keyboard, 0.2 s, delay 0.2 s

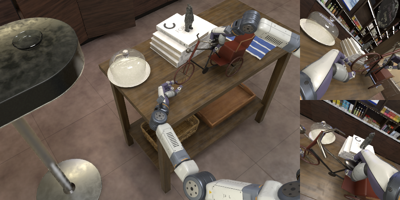R 241 858 1010, -24 97 -8, -57 -7 82, 0, tips 17 35 124, 22 52 125, 5 45 119, -12 48 122, -28 50 110. L 64 960 878, 80 7 59, 59 0 -81, 9, tips 15 -29 125, 15 -65 125, 7 -43 71, -10 -40 65, -22 -40 57. Base. Camera 1064, -5 77 64, 100 7 0

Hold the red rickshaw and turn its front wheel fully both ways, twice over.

R> index 0 2 1 L> d14 r37 w10 k4 j6 x1 middle 0 -1 1 little 0 1 1
